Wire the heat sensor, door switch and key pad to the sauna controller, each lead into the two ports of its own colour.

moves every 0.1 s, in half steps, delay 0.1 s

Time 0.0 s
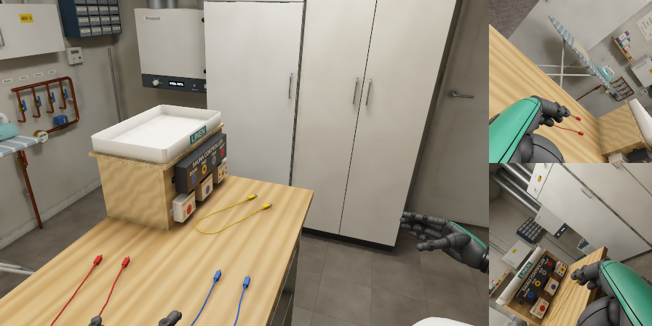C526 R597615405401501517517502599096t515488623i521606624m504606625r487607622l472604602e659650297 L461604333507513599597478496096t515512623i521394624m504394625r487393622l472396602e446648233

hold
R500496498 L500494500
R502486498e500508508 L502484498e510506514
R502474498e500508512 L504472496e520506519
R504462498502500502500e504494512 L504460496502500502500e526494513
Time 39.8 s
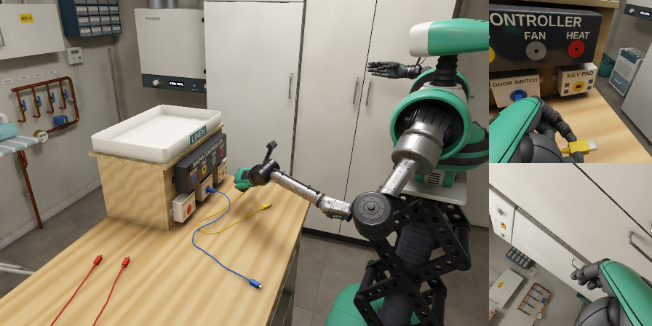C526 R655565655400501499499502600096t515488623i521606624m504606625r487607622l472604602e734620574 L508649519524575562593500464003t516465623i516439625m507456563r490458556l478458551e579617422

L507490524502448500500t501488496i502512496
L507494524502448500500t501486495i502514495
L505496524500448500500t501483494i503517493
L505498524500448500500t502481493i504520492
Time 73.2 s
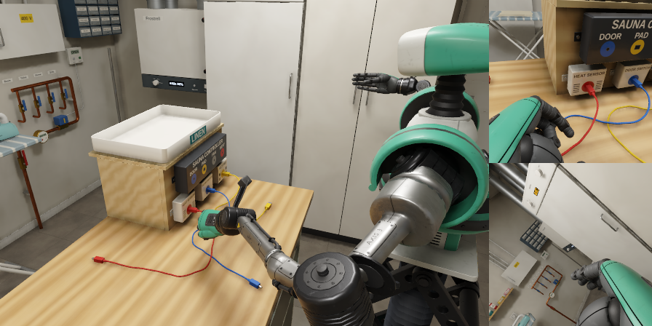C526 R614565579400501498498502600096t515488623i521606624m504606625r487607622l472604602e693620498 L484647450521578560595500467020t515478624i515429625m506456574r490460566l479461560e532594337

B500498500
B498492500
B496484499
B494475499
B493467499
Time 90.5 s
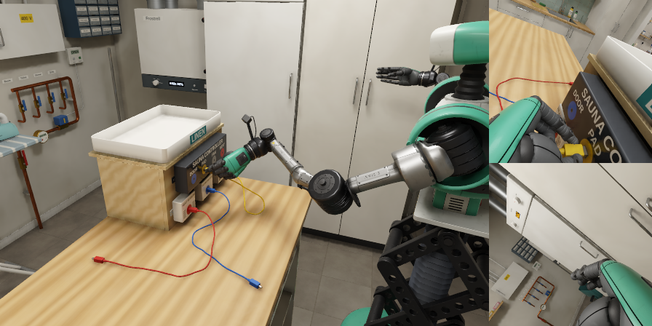C526 R651565616400501499499502600096t515488623i521606624m504606625r487607622l472604602e729620535 L472628504418550528530495595003t513467624i516443626m507455562r490457556l478458551e557612442

hold
hold
L488504512
L486506514
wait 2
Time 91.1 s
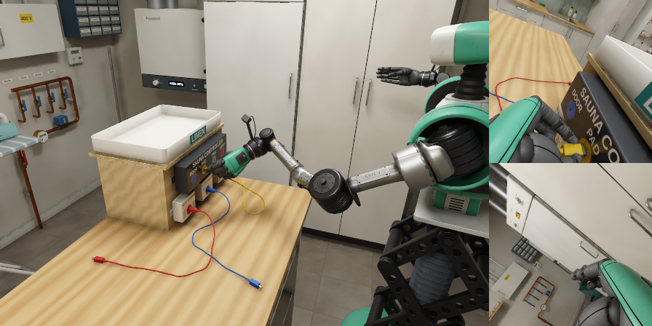C526 R652565616400501499499502600096t515488623i521606624m504606625r487607622l472604602e729620535 L472628504418550528530495595002t512466623i516442626m507455562r490457556l478458551e557612442

hold
L494502506t503486496i503517494
L498500500t500501500i500501500
L498500500i500499500
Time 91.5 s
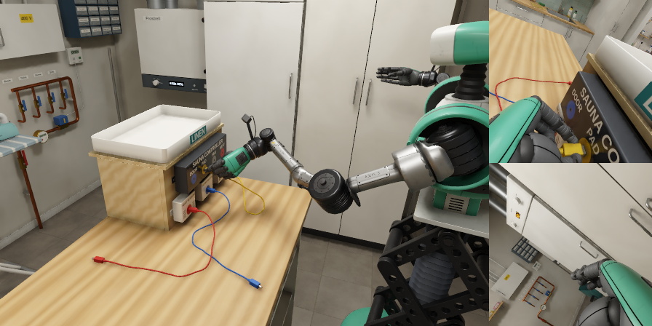C526 R651565616400501499499502600096t515488623i521606624m504606625r487607622l472604602e729620535 L472628504419550529530495595003t512466624i516442626m507455562r490457556l478458551e557612442

L500502500t500501500i500499500
L512504500500494500500t500502500i500499500
L524506499500486500500t500503500i499498499
L530508495t501507500i499492498m500501504r500502504l500501503
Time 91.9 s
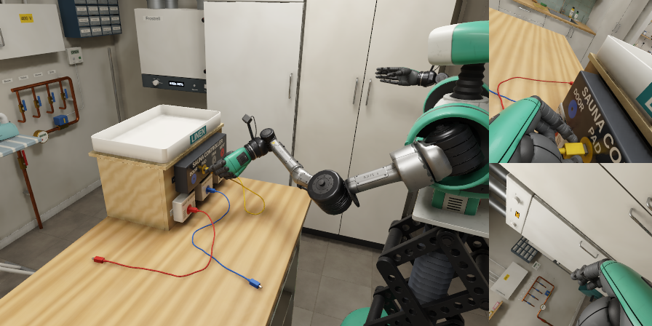C526 R651565616400501499499502600096t515488623i521606624m504606625r487607622l472604602e729620535 L474628504417550525526495596007t512469624i515439627m507455562r490457556l478458551e558613443

L530508495t502505500i499492498r500501503
L518504494t503502500m500501507r500502507l501502506
L506500498i500499500m500500503l500501503
Li500502501m500500502r500500504l500500503
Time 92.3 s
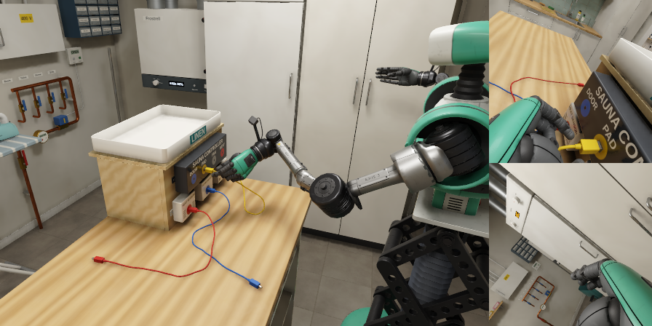C526 R651565616400501499499502600096t515488623i521606624m504606625r487607622l472604602e729620535 L478629503417550524525495597015t514473624i515431625m507456569r490459562l478460556e559615441

Lm500501504r500500502l500500502
L502498500t500499501m500501506r500501503l501501503
L506492504t500497501i501506500e506504508
L508486506i501507500e508506512
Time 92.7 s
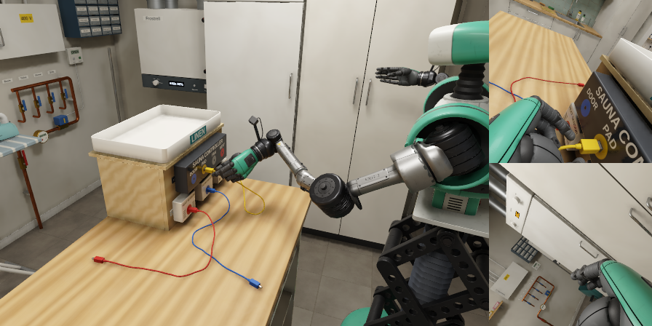C526 R651565616400501499499502600096t515488623i521606624m504606625r487607622l472604602e729620535 L479629503417550524525495597012t515473624i515433626m507457573r490460565l478461559e559615441

L506488504t500495500i501507500
Lt500494500i500507500
Li501507500
L500500500t500495500i501507500
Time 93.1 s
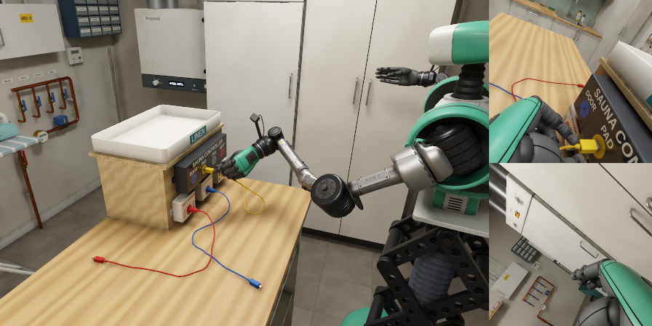C526 R651565616400501499499502600096t515488623i521606624m504606625r487607622l472604602e729620535 L480627504417550524525495597002t515466625i516442626m507457574r490460566l479461559e560615442

Lt500495500i500503499
Lt500495500i500501499
L494504500t500495500i500501499
L488508498t500494500e506506506
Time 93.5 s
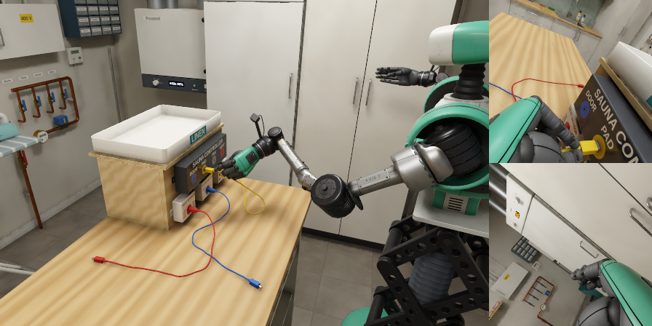C526 R651565616400501499499502600096t515488623i521606624m504606625r487607622l472604602e729620535 L480627504417550524525495597000t515462625i516447626m507457574r490460566l479461559e560616442

L488508498t500493500i500497500
L490506502t500493499i499496500
L488506504i500501500
Lt501488496i502513495m500500499r500499499l500500499
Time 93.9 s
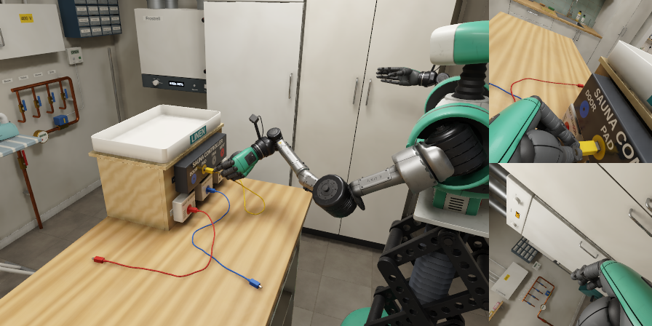C526 R652565616400501499499502600096t515488623i521606624m504606625r487607622l472604602e729620535 L479628504417550524525495597000t515459626i516448626m507457574r490460566l479461559e561616443

Lt502481492i504521491m500500497r500500497l500500497
L486506504t503476490i505525488l501500497
L486504504500500500500t502480492i504522490m500500497r500500497
Lt502486495i503516493m500500497r500500497l501499498
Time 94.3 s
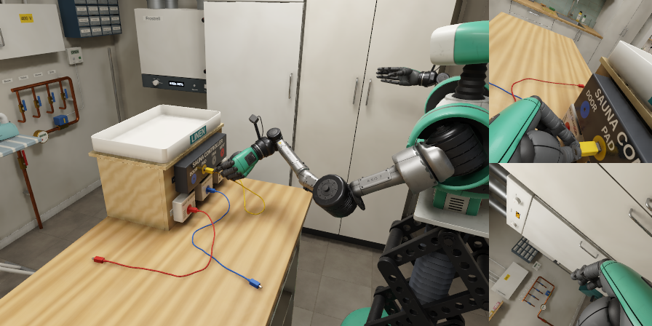C526 R651565616400501499499502600096t515488623i521606624m504606625r487607622l472604602e729620535 L479628503417550524524495597000t514458625i517449626m507457572r490460563l479461557e561616443

Lt501490497i502512496m500500497l500499498
L484508500r500499498
L482510496m500499499
Lr500499500l500500501
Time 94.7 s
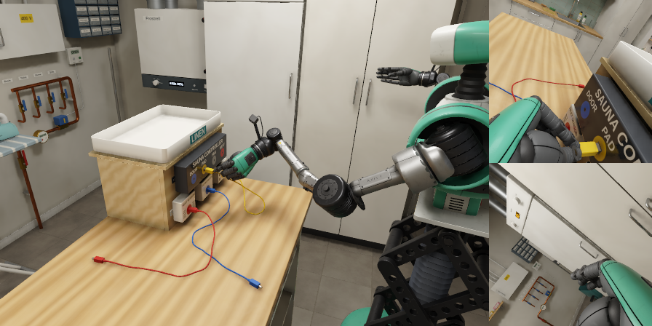C526 R652565616400501499499502600096t515488623i521606624m504606625r487607622l472604602e729620535 L479628503417550523524495597000t514459626i517450625m507457569r490459561l479460555e561616443

L484508500
Lm500500501
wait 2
L484510496
L482510494
L482510494
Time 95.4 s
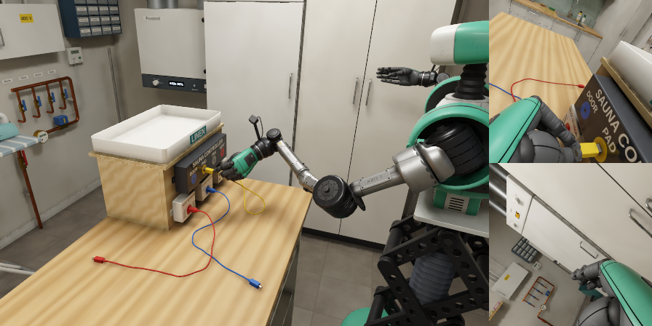C526 R652565616400501499499502600096t515488623i521606624m504606625r487607622l472604602e729620535 L478629502417550524525495597000t514460626i517451625m507456569r490459561l479460556e561617442

hold
hold
L482510494
L480510491
L478510493
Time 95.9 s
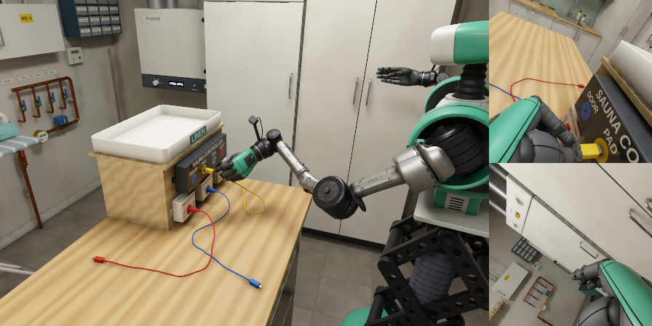C526 R652565616400501499499502600096t515488623i521606624m504606625r487607622l472604602e729620535 L478629502417550524525495597000t514461626i517453624m507456569r490459561l479460556e561617441

L476510495
L476510497
L474510499
hold
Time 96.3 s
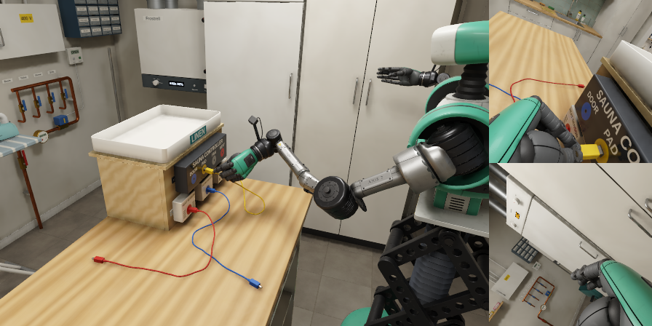C526 R652565616400501499499502600096t515488623i521606624m504606625r487607622l472604602e729620535 L478629502417550524525495597000t514461626i517453624m507456569r490459561l479460556e561617442

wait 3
L472512495
L470512493
L468514495
L466514497
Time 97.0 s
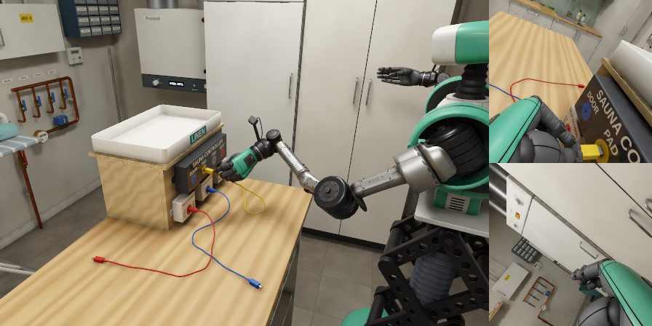C526 R652565616400501499499502600096t515488623i521606624m504606625r487607622l472604602e729620535 L478629502417550524525495597000t514462626i517454624m507456569r490459561l479460556e561617442

L464514499
L464514501
L462514501
hold
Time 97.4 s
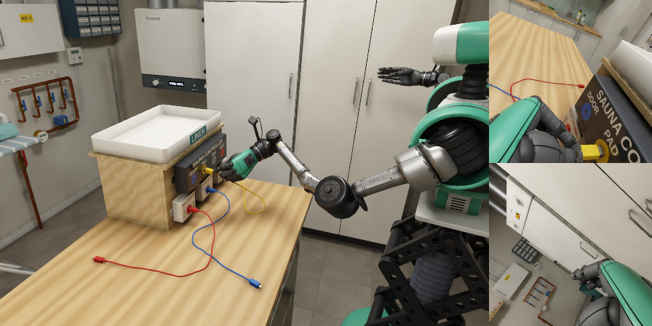C526 R653565616400501499499502600096t515488623i521606624m504606625r487607622l472604602e729620535 L478629502417550524525495597000t514462626i517454624m507456569r490459561l479460556e561617442

hold
L462514497
L460514497
L458516497
L456516499
L454516503
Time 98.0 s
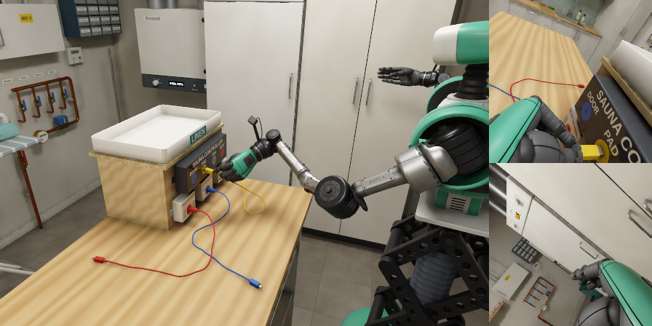C526 R653565616400500499499502600096t515488623i521606624m504606625r487607622l472604602e729620535 L478629502417550524525495597000t514462626i517454624m507456569r490459561l479460556e561617442

L452516503
L452516503
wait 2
L452518501
L450518499
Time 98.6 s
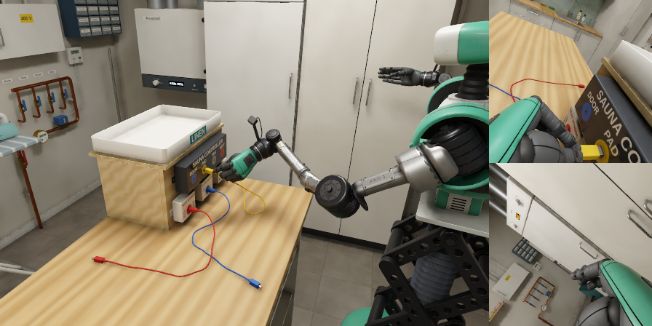C526 R653565616400500499499502600096t515488623i521606624m504606625r487607622l472604602e729620535 L478629502417550524525495597000t514462626i517454624m507456569r490459561l479460556e561616442

L448518501
L446518503
L444518505
L442520505
hold
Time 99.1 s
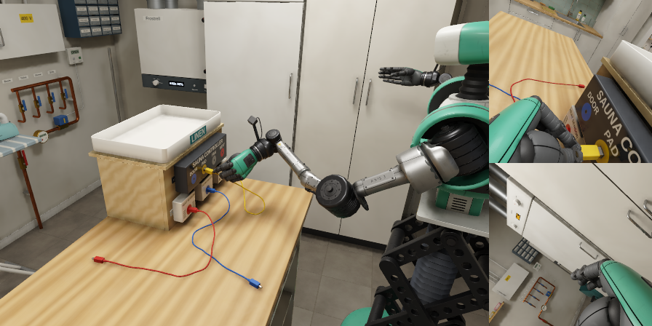C526 R654565616400500499499502600096t515488623i521606624m504606625r487607622l472604602e729620535 L478629502417550524525495597000t514462626i517454624m507456569r490459561l479460556e561616443

L442520505
hold
hold
L480516503500500498500
hold
